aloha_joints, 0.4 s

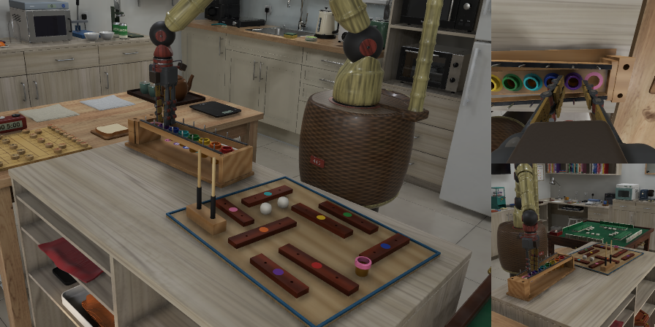R joints 38 30 30 75 0 45 -47, 546 -407 125, 0 -1 -100, 16 -99 1, 39. Torso joints 266. Base. Camera 1350 944 607, -61 -70 -38, -76 64 5
[0.667, 0.526, 0.522, 1.301, -0.008, 0.787, -0.826, 0.29, 0.266, 0.000, 0.000, 0.000]

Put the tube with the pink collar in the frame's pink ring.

[0.590, 0.388, 0.524, 1.402, -0.008, 0.820, -0.748, 0.37, 0.266, 0.000, 0.000, 0.000]
